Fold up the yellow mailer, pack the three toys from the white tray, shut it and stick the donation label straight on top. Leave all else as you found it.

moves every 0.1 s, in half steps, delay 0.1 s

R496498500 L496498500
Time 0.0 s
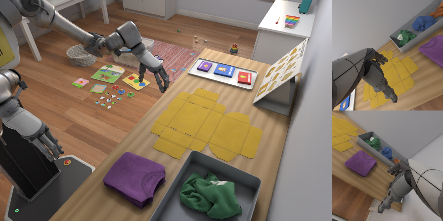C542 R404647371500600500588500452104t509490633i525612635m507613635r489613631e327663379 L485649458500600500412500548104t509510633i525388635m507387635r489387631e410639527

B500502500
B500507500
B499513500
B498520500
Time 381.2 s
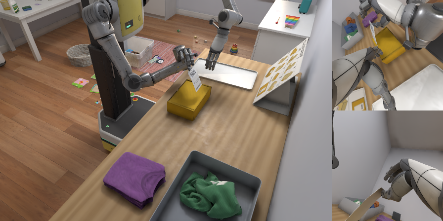C542 R531656506518529406492405470032t514525634i526574635m507574635r489544571e451691520 L570671550513596524546473584104t506539615i525358612m506357612r489357608e560573629

hold
hold
hold
hold
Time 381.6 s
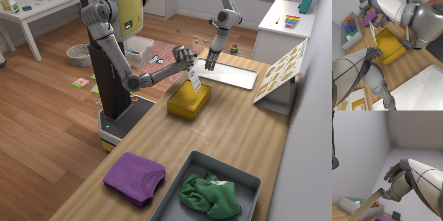C542 R530656505518529406492405469032t514525634i526574635m507574635r489544571e451691520 L569670549513596524546472584104t506539615i525358612m506357612r489357608e560573629

hold
hold
R500514496
R507530493
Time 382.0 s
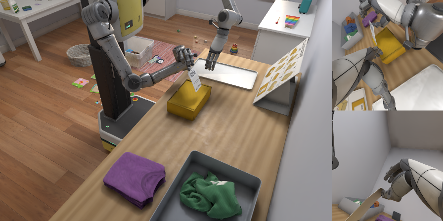C542 R531656505518529406492405469032t514526634i526574635m507574635r489544571e451691520 L569670549513596524546472584104t506539615i525358612m506357612r489357608e560573629

R509538489t500500501
R509538489
R505532492
R500526498
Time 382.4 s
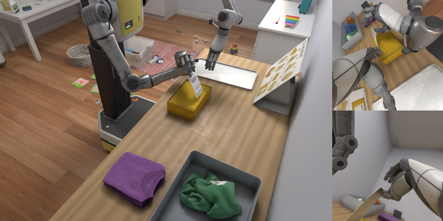C542 R533665503518529406492405470032t514525635i526574635m507574635r489544571e449692521 L569670549513596524546472584104t506539615i525358612m506357612r489357608e560573629

R496520502
R492518503500502500500
R488514505
R483512507t500500499
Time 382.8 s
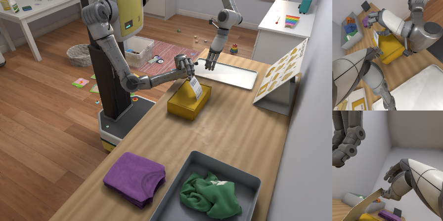C542 R532669503517528406491405470032t514526635i526574635m507574635r489544571e448693522 L569670549513596524546472584104t506539615i525358612m506357612r489357608e560573629

R483510509
R483512509t500499499
R483512509t500499500
R485514507e485510513
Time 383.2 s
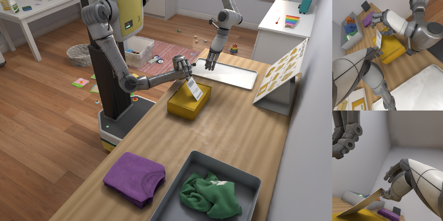C542 R529671505517529406491405470033t514525634i526574635m507574635r489544571e445694523 L569670549513596524546472584104t506539615i525358612m506357612r489357608e560573629

R487514507502500502500e482512521
R488516505e482510522
R490514505502500502500
R492514503502500502500
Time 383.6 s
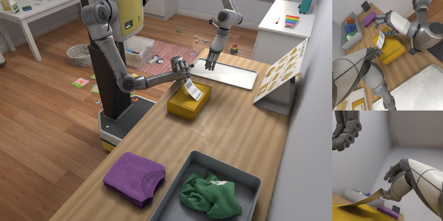C542 R527675506517530406492405469033t514525634i526574635m507574635r489544571e442696526 L569670549513596524546472584104t506539615i525358612m506357612r489357608e560573629

R492512503502500504500t500501500
R494512503
R494514503502500502500
R494512501502500502500
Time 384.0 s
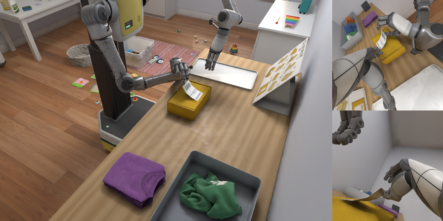C542 R526678507516531406495405468032t514525634i526574635m507574635r489544571e440697528 L569670549513596524546472584104t506539615i525358612m506357612r489357608e560573629

R494506501
hold
hold
hold
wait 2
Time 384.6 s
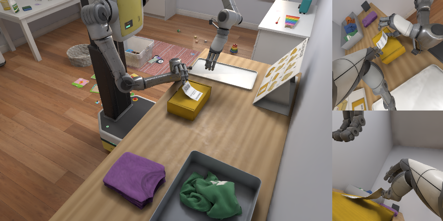C542 R525679507516532407496406467032t514526634i526574635m507574635r489544571e439697528 L569670549513596524546472584104t506539615i525358612m506357612r489357608e560573629

R498498502
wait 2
R498498500
hold
Rt500499500 L496500498t500499500i500502502m500502502r500501502
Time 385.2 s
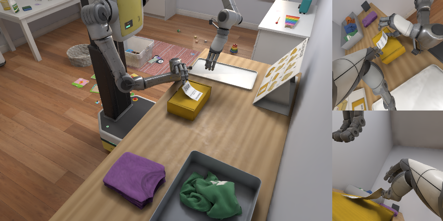C542 R525679507516532407496406467032t514526634i526574635m507574635r489544571e439697529 L569670549513596524546472584104t506539615i525358612m506357612r489357608e560573629

L486506477t500496503i500505505m500506505r500505505
R498498500 L474512456t501493505i500508508m500509508r500508508
L467516443t501492509i500510510m500511510r500511509
L467518443t501488509i500511510m500511510r500511509
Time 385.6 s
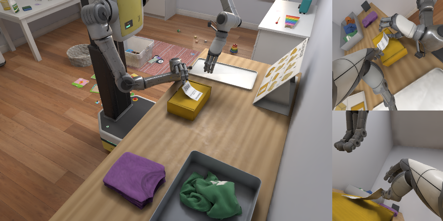C542 R525679507516532407496406467033t514525634i526574635m507574635r489544571e439697529 L565673541513596525546472584104t506533620i525365620m506365620r489365616e559575622

L467518445t501488507i500512509m500511509r500511509
Rt500501500 L469516445t501496502i500507505m500505504r500504504
L469516445t500498501i500505503m501505504r500504503
L469518447t500497501r500503502
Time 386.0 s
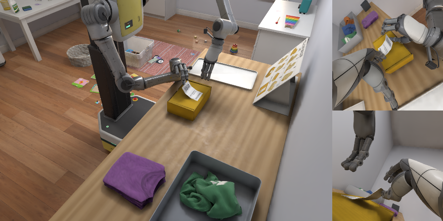C542 R525679507516532407496406467033t514525634i526574635m507574635r489544571e439697529 L560676531513596525546472584104t507523627i525376628m506375628r489374623e556578613

L470520451t499494502i499507503m500504501
L472522455t499505497i500501500m500501500r500501501
L474524458t500503499r500501500
L475524462t500499499
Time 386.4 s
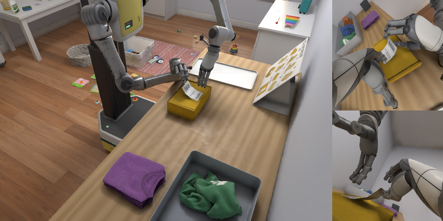C542 R525679507516532407496406467032t514526634i526574635m507574635r489544571e439697529 L553682519513596525546472584104t507524627i525379629m507378629r489376625e552584601

L479524466t499485505i500508503m500504501
L482524472t500501499i500499500m500500501
R500500502500500502500 L489522485t500501499m500499500
R500502502502500502500 L494518495i500495498
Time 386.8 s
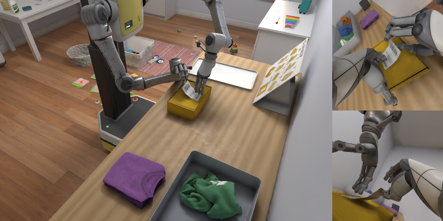C542 R525679507516532407496406467032t514526634i526574635m507574635r489544571e439697529 L550687513513596525546472584104t508518629i525381630m507379630r489377625e550589596

R498502502502500502500 L498514502
R498502500502500502500 L498514502
R498502500t500499500 L498514502
R498502500502502502500 L500516502
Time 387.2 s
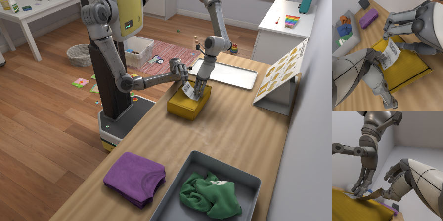C542 R525680507515533407497406466032t514526634i526574635m507574635r489544571e439697529 L550690513513596524546473584104t508520627i525378629m507378629r489377625e550591594

L500522504
R500500500500500502500 L500526504
hold
Rt500501500 L499522506m499496502
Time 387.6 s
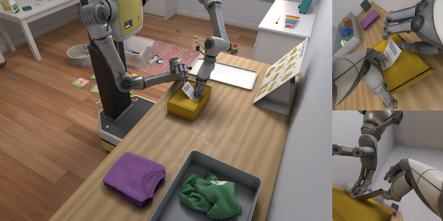C542 R525680507514534407498406466033t514525634i526574635m507574635r489544571e439697529 L550691512512597520547476585104t508520627i525378629m508381628r489377625e551594596

Lm498495502
Lm498494503
hold
Lm497493503
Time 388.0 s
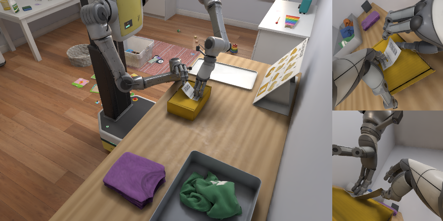C542 R525680507514534407498406466033t514525634i526574635m507574635r489544571e439697529 L550691512512597519547477585104t508520627i525378629m508381628r489377625e551594596

Lm497492502
Lm497491502
R502500498 Lm497491501
Lm497490501
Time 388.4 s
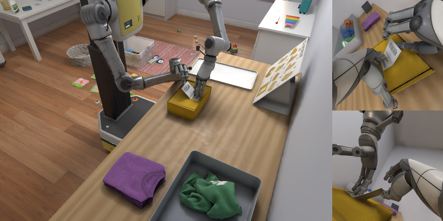C542 R525680507514534407498406466033t514525634i526574635m507574635r489544571e439697529 L550690513512597519547478585104t508520627i525378629m507380630r489377625e551594597

Lm497490500
L500524504m497489500
Lm497489499
Lm497488499
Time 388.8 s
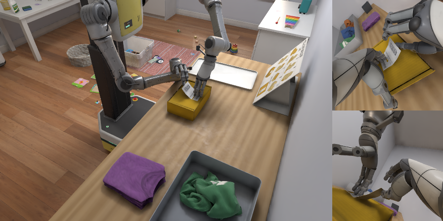C542 R525680507514534407498406466032t514525634i526574635m507574635r489544571e439697529 L550690513512598519547478585104t508520627i525378629m507380630r489377625e551594597

R500502498
Lm497487498
L498518504
L498504504
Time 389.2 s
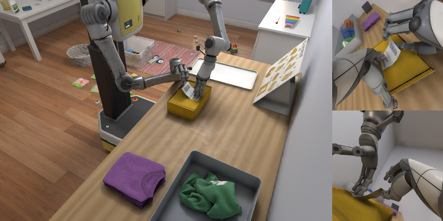C542 R525681507514534407499406466032t514525634i526574635m507574635r489544571e439697529 L550690513512597519547478585104t508520627i525378629m507379630r489377625e551594597

L496490504m497487498
R498504500 L490482505
R496506502 L483478509m499497499
R494506503500500500500 L477482512m502508501
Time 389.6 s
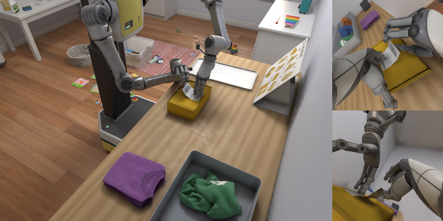C542 R526682507514534407499406465032t514525634i526574635m507574635r489544571e439698529 L549688514513596523547473584104t508520627i525378629m503366628r489377625e550589596

R496506504502500502500 L479488514m503510501
R498510502 L487496509m503509501
R498512502 L496498504
hold
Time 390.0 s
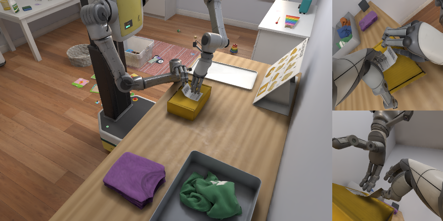C542 R525682507514535407499406465032t514525634i526574635m507574635r489544571e438698530 L546686515514596524546472584104t508520627i525378629m506376629r489377625e550586596

R498510502
hold
hold
hold
hold
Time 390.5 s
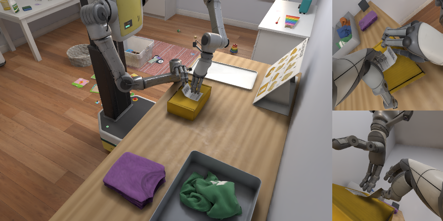C542 R525683507514535407498407465032t514525634i526574635m507574635r489544571e439697530 L546686515513596524546472584104t508520627i525378629m507377629r489377625e550587596

L504500502
hold
hold
R500506502501500506500 L521500514
R500504502503500508500 L538502521
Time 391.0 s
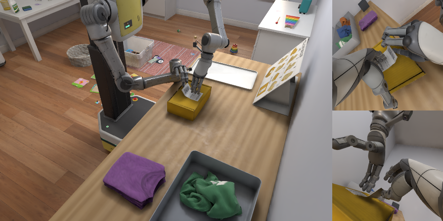C542 R525683507514535407498407464032t514525634i526574635m507574635r489544571e439698530 L546687515513596524547472584104t508520627i525378629m507377629r489377625e550587597

R502500502503500508500 L536508521
R502492502501500508500 L521514516
R500490502502500504500 L507522509
Rt500500499 L500526502
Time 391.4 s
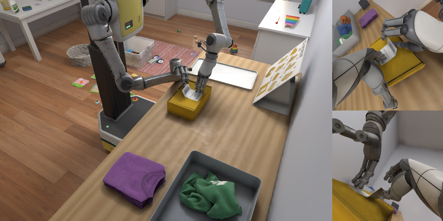C542 R526683507512537408504407463032t514525634i526574635m507574635r489544571e438698530 L553689519513596524546472584104t508520627i525378629m507377629r489377625e552589600

L498522502
L500516504
L500498504
L496482498m499496502
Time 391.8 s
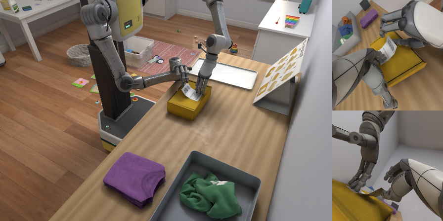C542 R525682507512538408504407462032t515526634i526574635m507574635r489544571e438698530 L553690519513597522547475585104t508520627i525378629m507380628r489377625e553592601

L486478481
Rt500500501 L475484466m499500500
L470494457m500501500
L474498458
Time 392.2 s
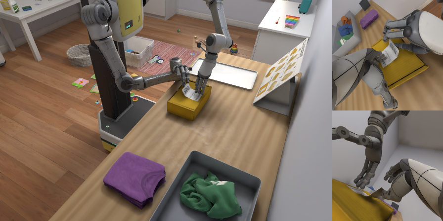C542 R526682507512538408504408462032t514525634i526574635m507574635r489544571e438698530 L550687514513596524547472584104t508520627i525378629m506376630r489377625e549590594

L483508470
R498500500 L489516485
L494524497m500501500
L498524502
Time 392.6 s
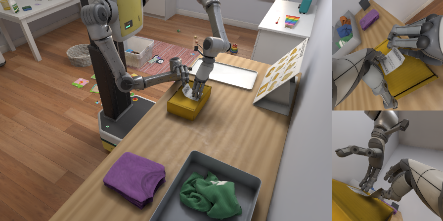C542 R526683507512538408504408462032t514525634i526574635m507574635r489544571e438698530 L547689508513596525546472584104t508520627i525378629m506377630r489377625e547592590

L500522504m500499500
L501516506
L501498508m500497501
L499482512
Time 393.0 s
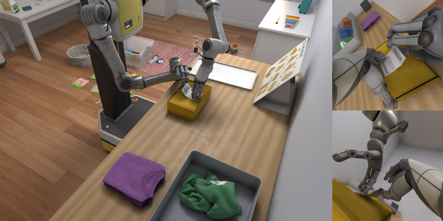C542 R526683507512538408504408462032t514526634i526574635m507574635r489544571e438698530 L547690508513597522547475585104t508520627i525378629m507379628r489377625e548594592

L498478526
L494484542
R496498504t500501500 L497496538m500501500
R498502504500500502500t500502500 L498508524
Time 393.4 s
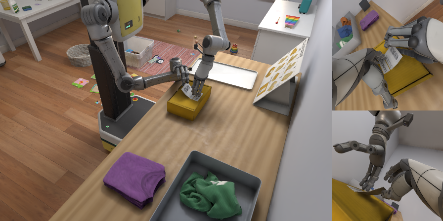C542 R526683507512538408504408462032t514526634i526574635m507574635r489544571e438698530 L547687514514596524546473584104t508520627i525378629m507376629r489377625e550588595

R500504500502500504500 L499518510
R500504500 L500522504
R498502500502500502500 L498520500
R498502502502500502500 L498524504
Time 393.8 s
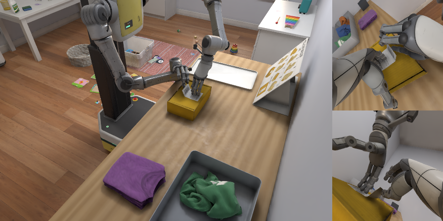C542 R526683507511539409506408461030t515527634i526574635m507574635r489544571e438698531 L547690515513596524546473584104t508520627i525378629m507378629r489377625e550589596

R500502500 L500524504
Lm499497501
Li500499500
Lm499496502
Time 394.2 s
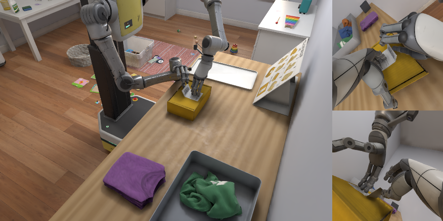C542 R525684507511540409507408461030t515527634i526574635m507574635r489544571e438698531 L547691515512597520547476585104t508520627i525378629m507379629r489377625e551592597

hold
hold
R496502500505500508500 Lm499495501
R494504501511500517500 Li500499499m498494501
